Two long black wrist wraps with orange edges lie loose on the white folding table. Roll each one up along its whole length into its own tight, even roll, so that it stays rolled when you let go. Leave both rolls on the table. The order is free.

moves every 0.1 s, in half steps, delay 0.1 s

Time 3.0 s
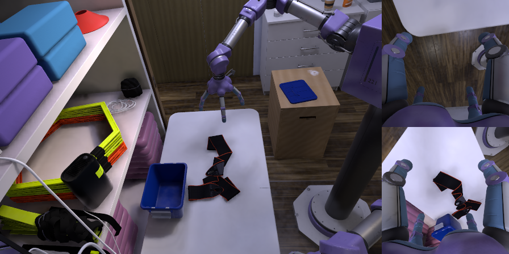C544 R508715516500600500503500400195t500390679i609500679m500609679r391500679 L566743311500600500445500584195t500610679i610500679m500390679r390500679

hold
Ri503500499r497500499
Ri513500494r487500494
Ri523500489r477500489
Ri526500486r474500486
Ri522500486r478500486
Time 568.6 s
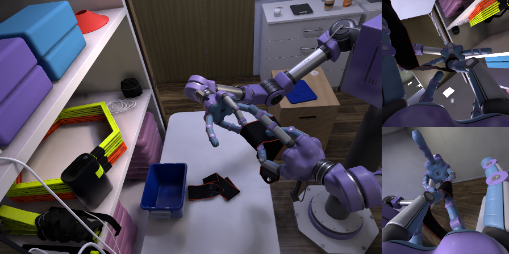C544 R521643399554507416482598496000t500489682i615500677m503506682r385500677 L535643386446521582424530442023t500522679i646500658m500479679r355500658

hold
hold
hold
hold
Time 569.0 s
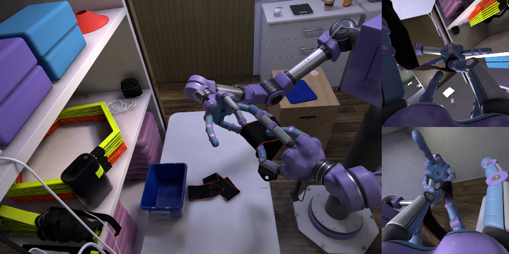C544 R521643399554507416482598496000t500489682i615500677m503506682r385500677 L535643386446521582424530442023t500522679i646500658m500479679r355500658

hold
hold
hold
hold
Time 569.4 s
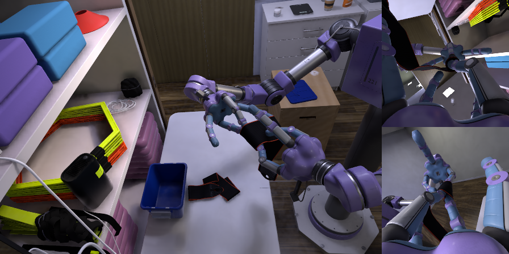C544 R521643399554507416482598496000t500489682i615500677m503506682r385500677 L535643386446521582424530442023t500522679i646500658m500479679r355500658

hold
hold
hold
hold
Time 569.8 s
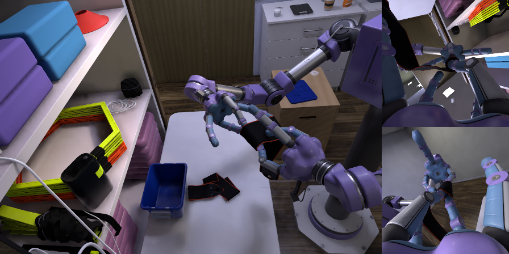C544 R521643399554507416482598496000t500489682i615500677m503506682r385500677 L535643386446521582424530442023t500522679i646500658m500479679r355500658

hold
hold
hold
hold
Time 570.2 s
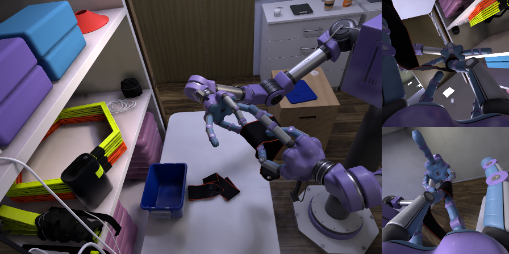C544 R521643399554507416482598496000t500489682i615500677m503506682r385500677 L535643386446521582424530442023t500522679i646500658m500479679r355500658

hold
hold
hold
hold
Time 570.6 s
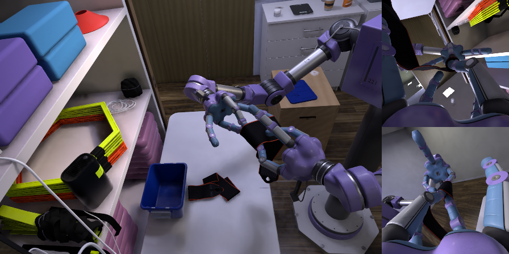C544 R521643399554507416482598496000t500489682i615500677m503506682r385500677 L535643386446521582424530442023t500522679i646500658m500479679r355500658

hold
hold
R500500500502498498500
R498500498500490498500
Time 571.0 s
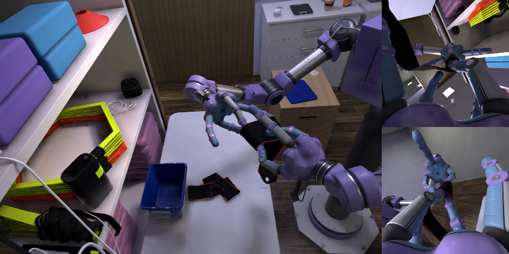C544 R521643399554507416482598496000t500489682i615500677m503506682r385500677 L535643386446521582424530442023t500522679i646500658m500479679r355500658

R496500496500482500500
R496500496500476500500
R498498496500474500500
R496498496500476500500
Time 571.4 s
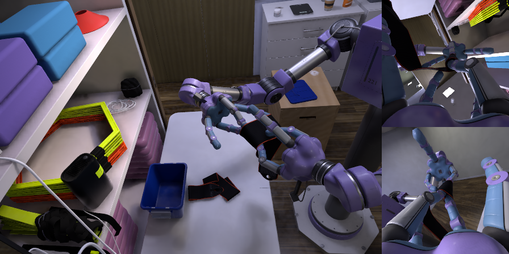C544 R520643399562506422483598495000t500489682i615500677m503506682r385500677 L535643386446521582424530442023t500522679i646500658m500479679r355500658

R496500496502480500500
R498500498502488500500
R500500498500494502500
hold
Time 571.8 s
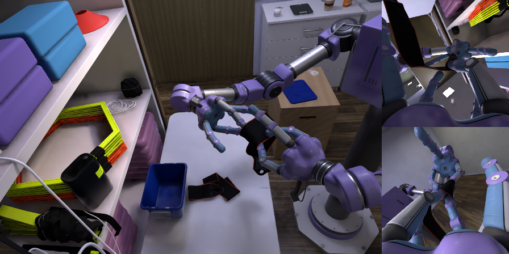C544 R520643398574506433485598492000t500489682i615500677m503506682r385500677 L535643386446521582424530442023t500522679i646500658m500479679r355500658

hold
hold
hold
hold
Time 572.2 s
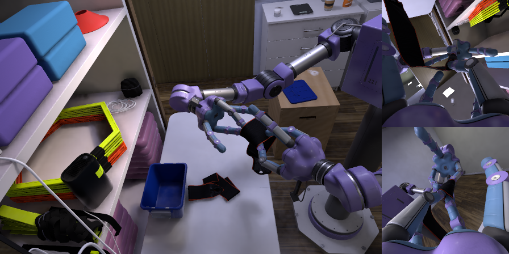C544 R520643398575506434484598491000t500489682i615500677m503506682r385500677 L535643386446521582424530442023t500522679i646500658m500479679r355500658

hold
hold
hold
hold
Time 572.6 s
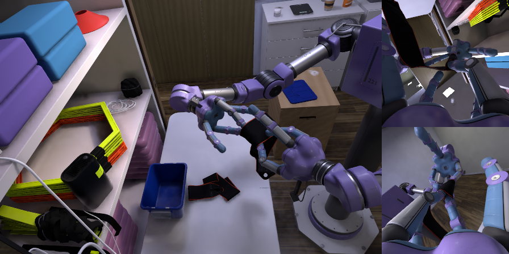C544 R520643398575506434484598491000t500489682i615500677m503506682r385500677 L535643386446521582424530442023t500522679i646500658m500479679r355500658

hold
hold
hold
hold
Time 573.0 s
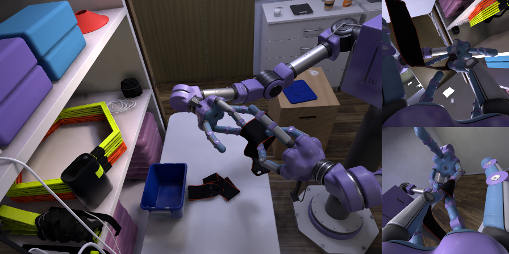C544 R520643398575506434484598491000t500489682i615500677m503506682r385500677 L535643386446521582424530442023t500522679i646500658m500479679r355500658

hold
hold
hold
hold
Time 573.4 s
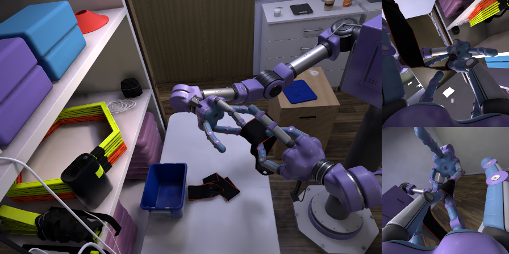C544 R520643398575506434484598491000t500489682i615500677m503506682r385500677 L535643386446521582424530442023t500522679i646500658m500479679r355500658

hold
hold
hold
hold
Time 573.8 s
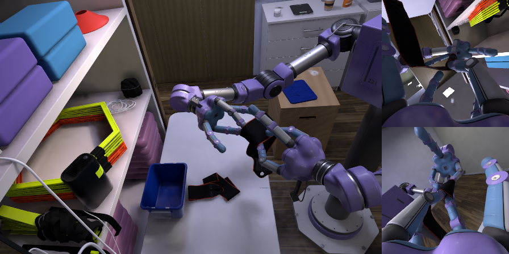C544 R520643398575506434484598491000t500489682i615500677m503506682r385500677 L535643386446521582424530442023t500522679i646500658m500479679r355500658

hold
hold
hold
hold
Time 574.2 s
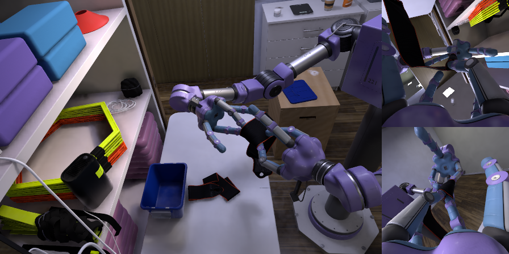C544 R520643398575506434484598491000t500489682i615500677m503506682r385500677 L535643386446521582424530442023t500522679i646500658m500479679r355500658

hold
hold
hold
hold
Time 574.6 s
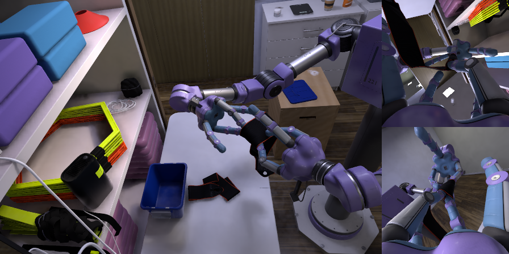C544 R520643398575506434484598491000t500489682i615500677m503506682r385500677 L535643386446521582424530442023t500522679i646500658m500479679r355500658

hold
hold
hold
hold
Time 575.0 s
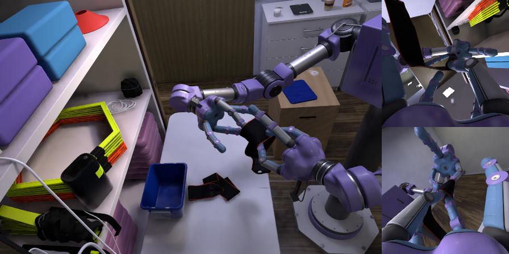C544 R520643398575506434484598491000t500489682i615500677m503506682r385500677 L535643386446521582424530442023t500522679i646500658m500479679r355500658

hold
hold
R502500502502508500500
R504500504500518500500
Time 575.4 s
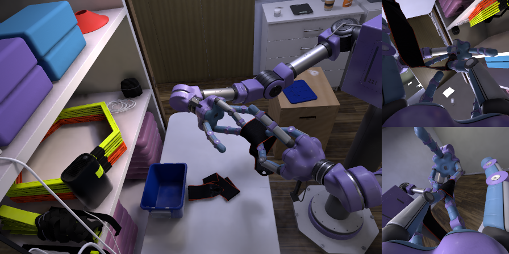C544 R520643398575506434484598491000t500489682i615500677m503506682r385500677 L535643386446521582424530442023t500522679i646500658m500479679r355500658

R504500506498526502500
R504500506494530506500
R506500504485524519500
R504500504477516534500
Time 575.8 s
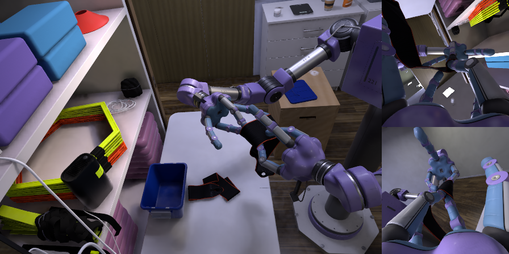C544 R521643399562508422480598494000t500489682i615500677m503506682r385500677 L535643386446521582424530443023t500522679i646500658m500479679r355500658

R502500502468506551500
R504502504461498565500
R504502502458490576500
R502502502458488580500
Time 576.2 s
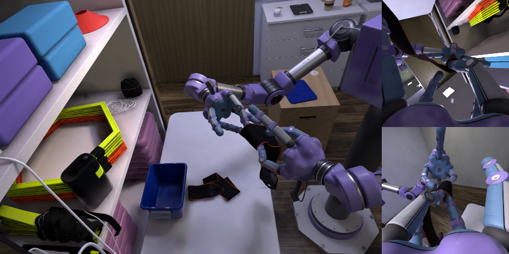C544 R521643399554510416446581475000t500489682i615500677m503506682r385500677 L535643386446521582424530443023t500522679i646500658m500479679r355500658

R502500502462488577500
R502498502469488571500
R500498500485488561500
R500496498498488550500
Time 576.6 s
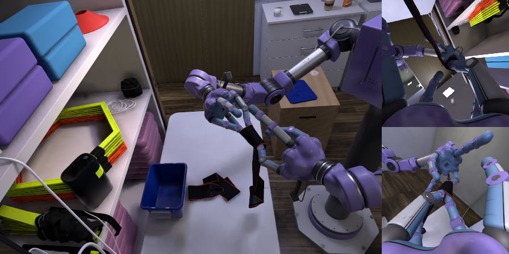C544 R522644399553517417417531453000t500489682i615500677m502506682r385500677 L535643386446521582424530443023t500522679i646500658m500479679r355500658

R502494498509492535500
R502494498516496525500
R500496498515498515500
R500498500509498507500
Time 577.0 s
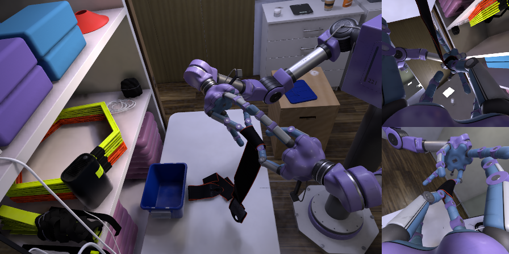C544 R522644399551536422415508448000t500489682i615500677m502506682r385500677 L535643386446521582424530442023t500522679i646500658m500479679r355500658

hold
hold
hold
hold
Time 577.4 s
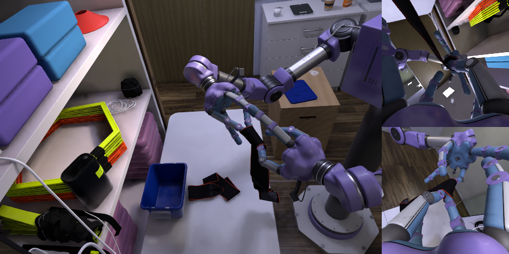C544 R522644399550540423415507448000t500489682i615500677m502506682r385500677 L535643386446521582424530443023t500522679i646500658m500479679r355500658

hold
hold
hold
hold
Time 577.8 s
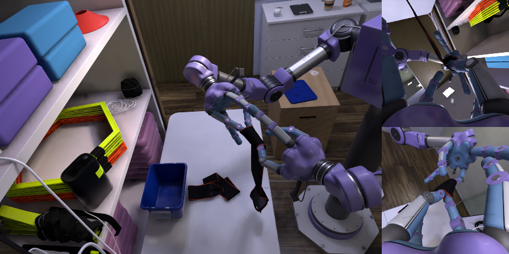C544 R522644399550540423415507448000t500489682i615500677m502506682r385500677 L535643386446521582424530442023t500522679i646500658m500479679r355500658

hold
hold
hold
hold
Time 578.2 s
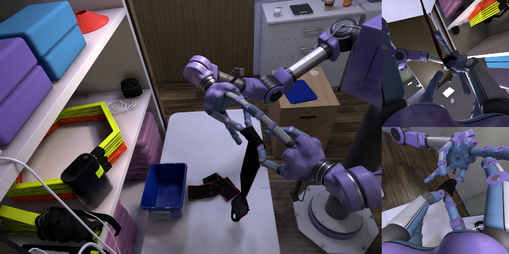C544 R522644399550540423415507448000t500489682i615500677m502506682r385500677 L535643386446521582424530442023t500522679i646500658m500479679r355500658

hold
hold
hold
hold
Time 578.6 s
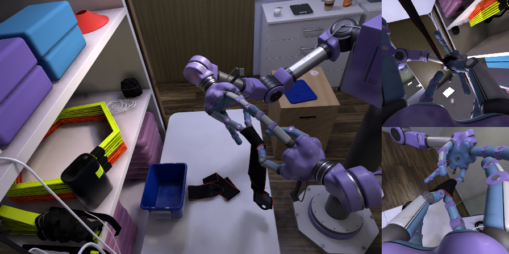C544 R522644399550540423415507448000t500489682i615500677m502506682r385500677 L535643386446521582424530442023t500522679i646500658m500479679r355500658

hold
hold
hold
hold
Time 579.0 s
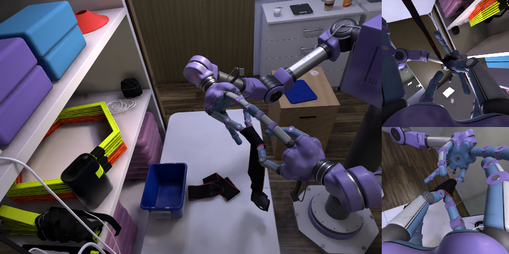C544 R522644399550540423415507448000t500489682i615500677m502506682r385500677 L535643386446521582424530442023t500522679i646500658m500479679r355500658

hold
hold
hold
hold
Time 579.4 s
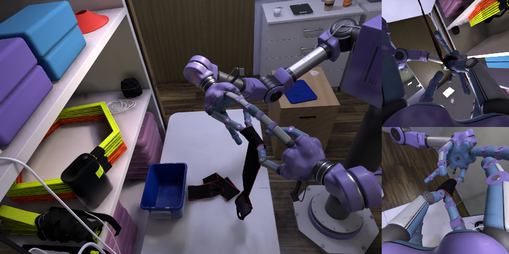C544 R522644399550540423415507448000t500489682i615500677m502506682r385500677 L535643386446521582424530442023t500522679i646500658m500479679r355500658

hold
hold
hold
hold
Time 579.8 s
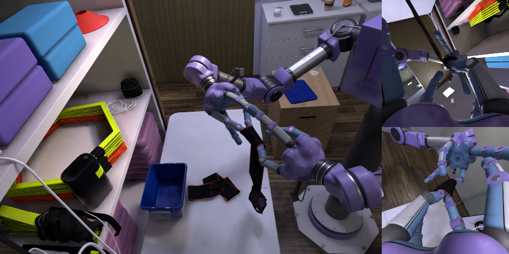C544 R522644399550540423415507448000t500489682i615500677m502506682r385500677 L535643386446521582424530442023t500522679i646500658m500479679r355500658

hold
hold
hold
hold
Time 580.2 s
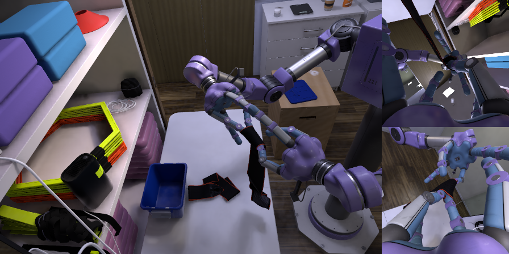C544 R522644399550540423415507448000t500489682i615500677m502506682r385500677 L535643386446521582424530442023t500522679i646500658m500479679r355500658

hold
hold
hold
hold
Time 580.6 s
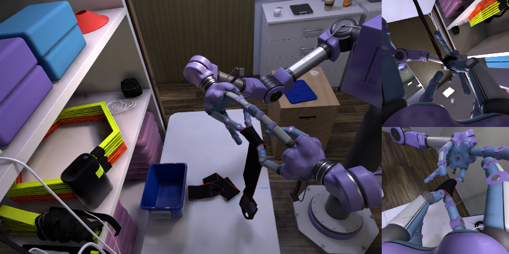C544 R522644399550540423415507448000t500489682i615500677m502506682r385500677 L535643386446521582424530442023t500522679i646500658m500479679r355500658

hold
hold
hold
hold
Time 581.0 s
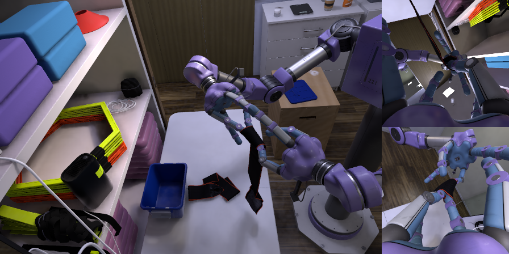C544 R522644399550540423415507448000t500489682i615500677m502506682r385500677 L535643386446521582424530442023t500522679i646500658m500479679r355500658

hold
R500500500505506492500
R500500500513510481500
R500498498520516472500
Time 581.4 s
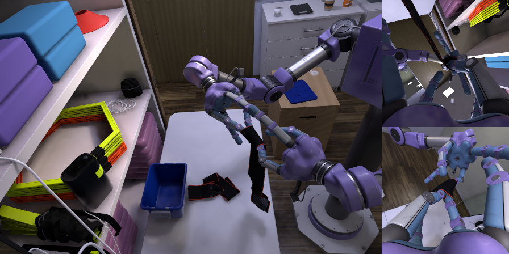C544 R522644399550540423414510449000t500489682i615500677m502506682r385500677 L535643386446521582424530442023t500522679i646500658m500479679r355500658

R500498498523520464500
R500498498525522458500
R498498500526522452500
R498500500524522446500
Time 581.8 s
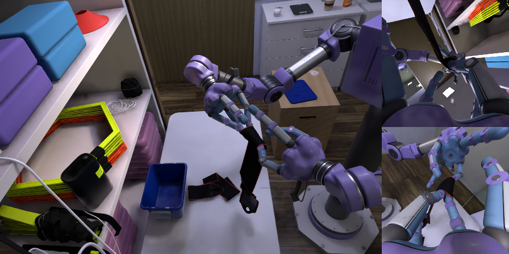C544 R522643399550540423415539465000t500489682i615500677m502506682r385500677 L535643386446521582424530442023t500522679i646500658m500479679r355500658

R498502500519524440500
R498504500515522435500
R496504500511518433500
R496504500511514437500
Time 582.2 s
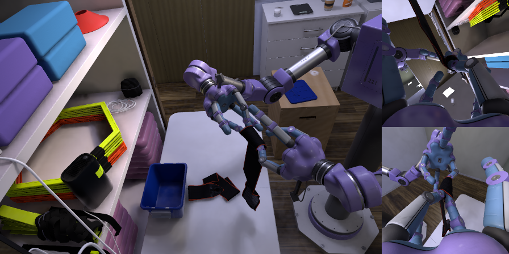C544 R522643399552532421432572484000t500489682i615500677m502506682r385500677 L535643386446521582424530442023t500522679i646500658m500479679r355500658

R496504500509512441500
R498502500510508447500
R498502500510506455500
R498502500509504465500
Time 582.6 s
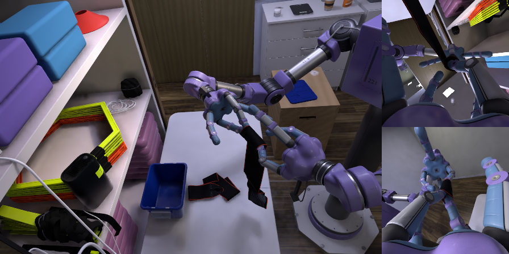C544 R521643399554512417475597498000t500489682i615500677m503506682r385500677 L535643386446521582424530442023t500522679i646500658m500479679r355500658

R500502500508502475500
hold
R500500500502500496500
hold
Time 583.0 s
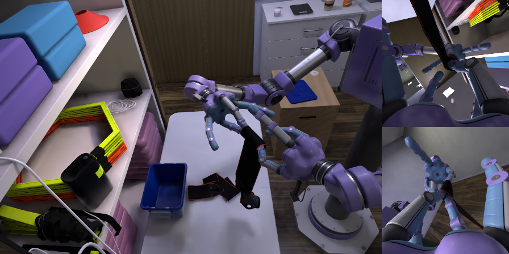C544 R521643399554507416494600504000t500489682i615500677m503506682r385500677 L535643386446521582424530442023t500522679i646500658m500479679r355500658

hold
hold
hold
hold
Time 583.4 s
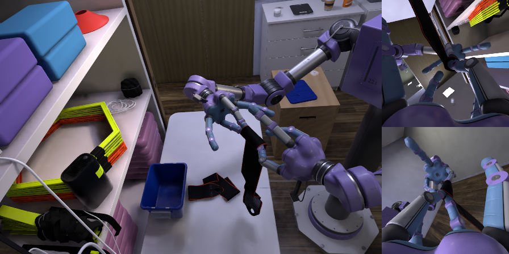C544 R521643399554507416494600504000t500489682i615500677m503506682r385500677 L535643386446521582424530442023t500522679i646500658m500479679r355500658

hold
hold
hold
hold
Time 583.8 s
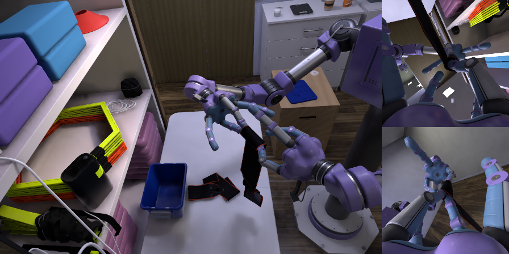C544 R521643399554507416494600504000t500489682i615500677m503506682r385500677 L535643386446521582424530442023t500522679i646500658m500479679r355500658

hold
hold
hold
hold
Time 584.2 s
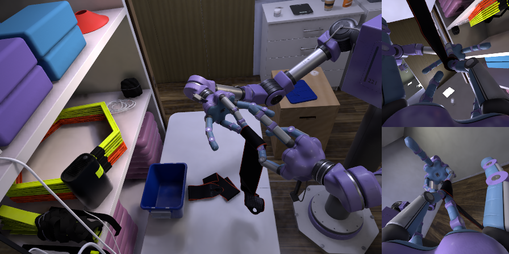C544 R521643399554507416494600504000t500489682i615500677m503506682r385500677 L535643386446521582424530442023t500522679i646500658m500479679r355500658

hold
hold
hold
hold
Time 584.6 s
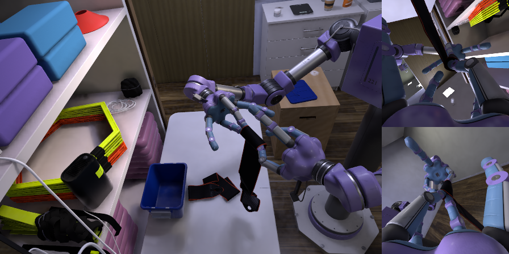C544 R521643399554507416494600504000t500489682i615500677m503506682r385500677 L535643386446521582424530442023t500522679i646500658m500479679r355500658

hold
hold
hold
hold
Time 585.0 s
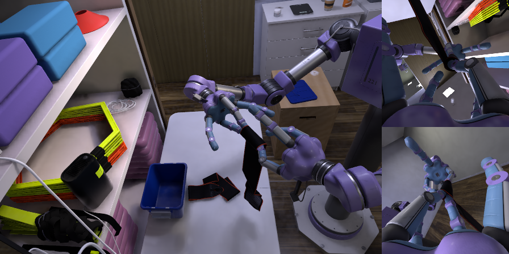C544 R521643399554507416494600504000t500489682i615500677m503506682r385500677 L535643386446521582424530442023t500522679i646500658m500479679r355500658

hold
hold
hold
hold
